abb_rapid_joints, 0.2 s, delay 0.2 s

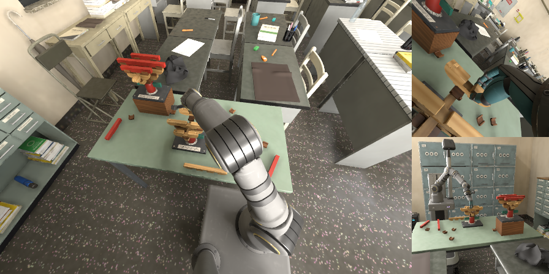R joints -61 35 -27 90 -17 27 53, 510 316 203, 3 3 -100, 100 5 3, 15, tips 14 25 105, 18 53 106, 3 53 105. Torso joints 584. Base. Head 10 57. Camera 9 172 763, 54 9 -84, 17 -98 0
MoveAbsJ [-61.0,35.2,-26.9,90.4,-16.9,26.7,53.5], vmax, fine, tool0;
g_MoveTo 14.8;
Set_thumb [13.9,25.4,104.8];
Set_index [18.4,53.0,105.7];
Set_middle [2.7,52.5,105.2];
Set_torso [584.0];
Set_base [0.0,0.0,0.0];
Set_head [10.0,56.9];

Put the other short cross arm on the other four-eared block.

MoveAbsJ [-61.0,36.6,-26.9,91.1,-17.0,24.7,53.9], vmax, fine, tool0;
g_MoveTo 0.4;
Set_thumb [13.9,41.0,99.7];
Set_index [18.0,45.3,103.3];
Set_middle [3.2,45.9,102.3];
Set_base [0.0,-0.1,0.0];
